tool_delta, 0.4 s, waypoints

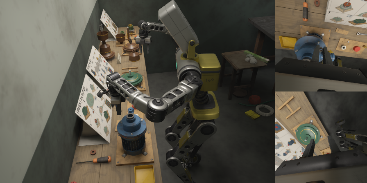R -9 781 1653, 0 100 0, 96 0 -26, 44. L -166 808 981, 0 100 0, 5 0 100, 12. Base. Camera 1064, -5 57 82, 100 8 0

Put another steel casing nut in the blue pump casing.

R500500500 L500491511501500499488 B500500500
